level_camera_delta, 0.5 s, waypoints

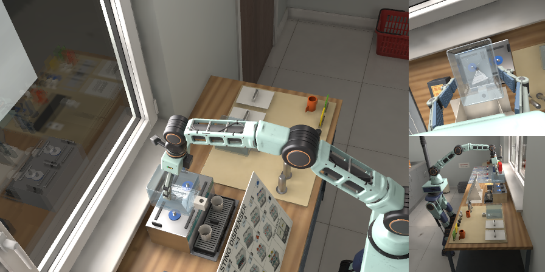R -207 1285 930, -15 99 6, 36 0 93, 109. Base. Camera 1583, -6 75 66, 100 8 0

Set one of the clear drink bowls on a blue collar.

R486537477499499501490 B500500500
